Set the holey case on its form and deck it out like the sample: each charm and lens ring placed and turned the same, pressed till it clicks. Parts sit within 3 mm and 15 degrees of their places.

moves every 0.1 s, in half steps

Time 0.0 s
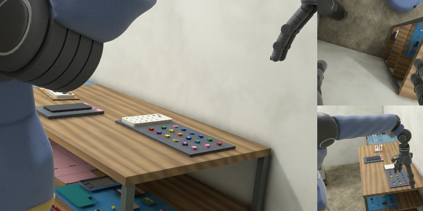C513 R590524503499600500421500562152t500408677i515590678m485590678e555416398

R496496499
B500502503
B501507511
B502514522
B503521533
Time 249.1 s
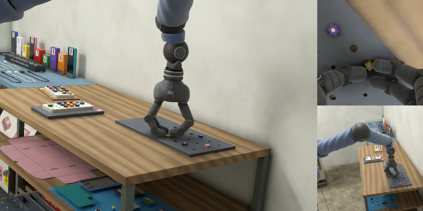C513 R517603601500600500401500514006t500483659i515514660m485509660e514460506

hold
Ri500497499
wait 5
R499480498
R496462499
R486448504
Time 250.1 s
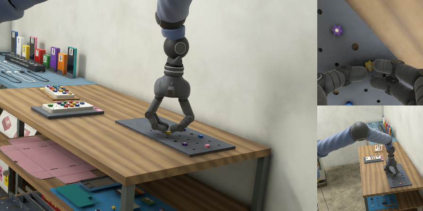C513 R517599601500600500401500515006t500483659i515514661m485510660e513458505

R472450511
R452460524500498500500
R432472535500496500500
R414482546500496500500
R407490548500496500500e507528554
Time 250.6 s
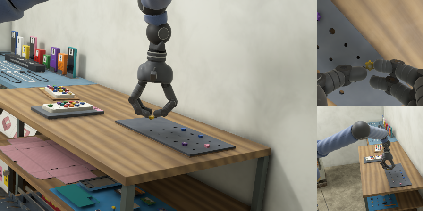C513 R501591611500600501401500512006t500483659i515514661m485510660e513458509

R403494549500494500500e510538561
R403496549500494500500e511546563
R407496548499494502500
R412498546499494502500
R424498539e511560555
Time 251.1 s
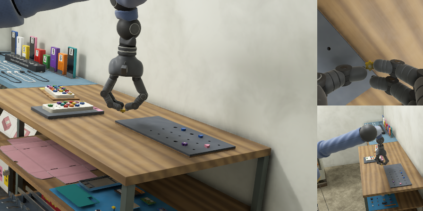C513 R478591624500600500400500507006t500483659i515514661m485510660e515468526

R435498531502496501500e510558545
R445496526
R447496526500496500500
R446494528500496500500e473468552
R444496528e462444552
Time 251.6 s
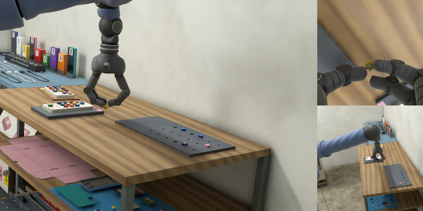C513 R464591632501600500400501504006t500483659i515514661m485510660e512471539

R442494527501496502500e463452550
R437496530501496502500
R431496537501496502500
R421496542502494501500
R412496546502494501500
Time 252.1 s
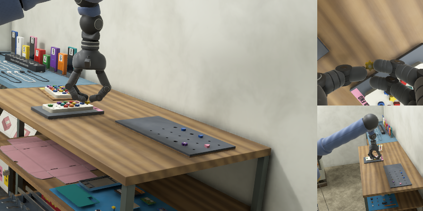C513 R446591642501600500400501500006t500483659i515514661m485510660e500459556

R403496549501494502500
R402496551501494502500
R407498548
R417502543502496501500
R427506535501496502500
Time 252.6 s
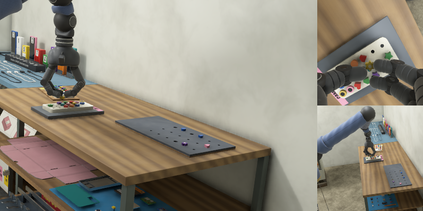C513 R425592654501600500400501496006t500483659i515514661m485510660e482451577

R447510526
R463514519501498502500
R481514509
R491514504
R496510499
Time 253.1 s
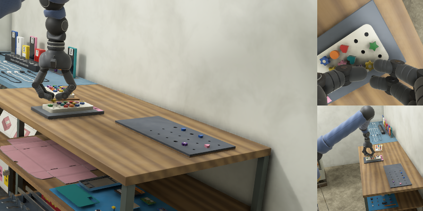C513 R416596659500600500400500495006t500483659i515514661m485510660e475451586

R499506498
hold
hold
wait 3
R499498496
hold
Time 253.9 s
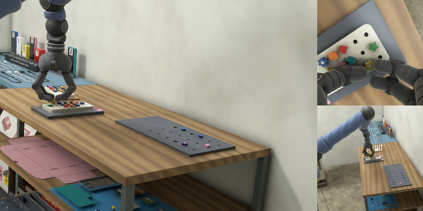C513 R416597659500600501400500495006t500483659i515514661m485510660e475452586

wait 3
R499498498
R501500498
R501502498
R499502498
hold
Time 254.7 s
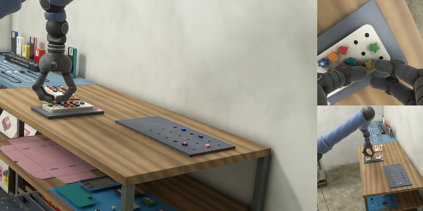C513 R416598659500600501400500495006t500484659i515514661m485510660e475452586

hold
Rt500501499
R499498498t500501500i500499500
Rt500499500i500501500m500501500
Rt500498500i500502500m500503500
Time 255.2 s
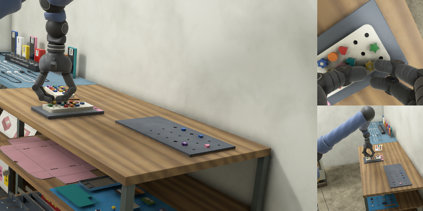C513 R416598659500600501400500495007t500483659i515515661m485510660e475452586

Rt500496500i500504500m500504500
Rt500495500i500505500m500505500
Rt500495500
Rt500496501
hold
Rt500498501
hold
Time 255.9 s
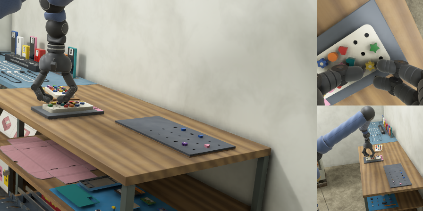C513 R416598659500600501400500495018t500477659i515520661m485516660e475452586

R499490498
R497484497
R488484492501500504500t500502500m500503500
R479490488500500508500i500499499
R479496488499500510500t500503499m500502500
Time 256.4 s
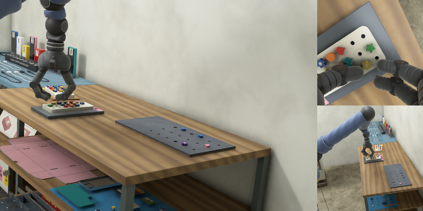C513 R414596658497600501400497495018t500478659i515520661m485518660e477452584

R482500491499500510500
R488508492
R493512496
R497516497
R499518498t500500501
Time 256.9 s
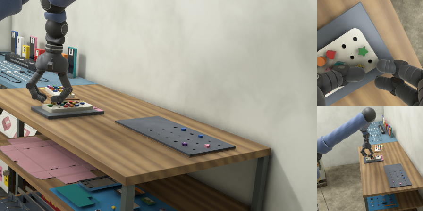C513 R412598657493600500400493495016t500481657i515519660m485518660e479455584

R499522498
R497524497t500498504
R497524497t500497506
hold
Rt500496508
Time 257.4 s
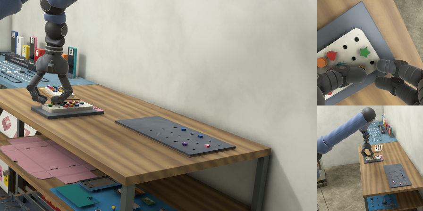C513 R412600657494600501400494495014t500482653i515519660m485518660e478455585

Rt500495509
R495518496t500495510
R495512496t500494511
R495504496t500493511
R499488498t500493511
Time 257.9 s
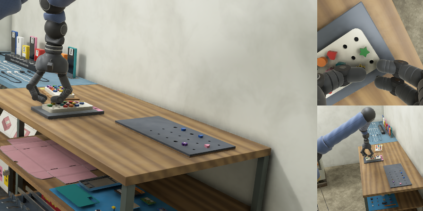C513 R412598657494600501400494495014t500482658i515519660m485518660e478454585

R505472495t500493509
R530464488499502502500t500493506
R555464480499506502500t500498500e552510448
R580470475500508500500t500503494e563520439
R597482474501510498500t500505493
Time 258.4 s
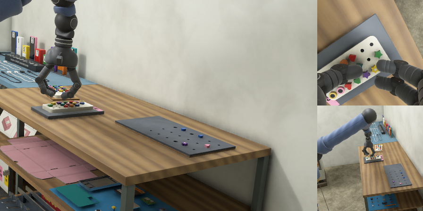C513 R422592654492600501400492498020t500476664i515519660m485518660e487455574

R603490473501510498500
R608496473499510498500
R610496471499512496500
R608498471499512496500
R606498470499512496500
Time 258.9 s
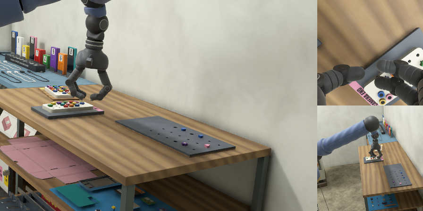C513 R450591646493600502401493508016t500480659i515519660m485518660e503464554

R610496471499514496500
R608496471500514494500
R604496471500512494500e524516451
R606496472497512495500e508482457
R608494471497514495500e506478458
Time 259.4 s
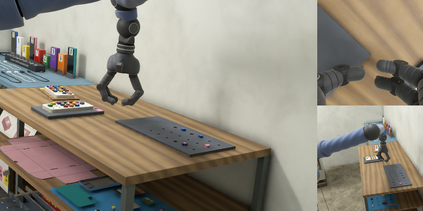C513 R478591639495600502402495519016t500480659i515519660m485518660e512470538

R610494471500514494500e511492455
R613496470499512496500e510496459
R613496470499512496500e505492466
R608496471499512496500e503490474
R606500472499512496500e502492478
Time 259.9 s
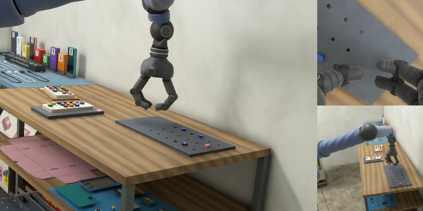C513 R507591631497600501405497530016t500480659i515519660m485518660e514467526

R606504472499512496500
R597516474499510496500
R581526477499508496500
R555536482
R529536492501504498500
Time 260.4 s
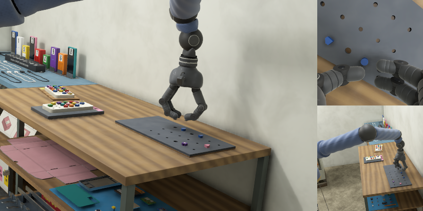C513 R529597625499600500407499538016t500480659i515519660m485518660e515468523

R514530496
R503522497501502498500
R499514498
R497508497
hold
